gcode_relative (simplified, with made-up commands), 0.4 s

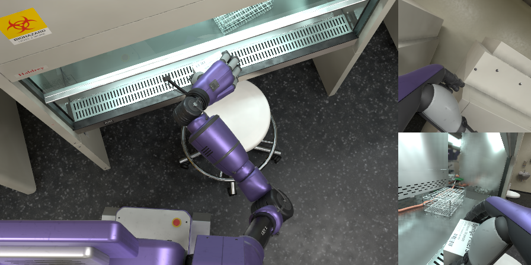R 879 -258 46, 54 17 -83, 55 -82 19, 130, tips 26 4 218, 37 161 219, 7 159 219, -22 157 213, -49 159 190. L 473 296 1155, 63 -66 -42, -72 -70 2, 168, tips 26 19 216, 37 -182 218, 7 -183 219, -22 -184 213, -49 -181 180. Camera 93 -357 1933, 26 6 -96, 7 -100 -5

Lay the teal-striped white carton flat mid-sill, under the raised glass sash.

T1 G91 G1 X0.0 Y0.0 Z0.0 A0.0 B0.0 C0.0 S132.4
T1 M100 (thumb) 0.1 -11.3 -0.7
T1 M100 (index) 0.1 6.0 -1.2
T1 M100 (middle) 0.0 3.5 0.0
T1 M100 (ring) 0.0 3.6 0.0
T1 M100 (little) 0.0 2.0 0.0
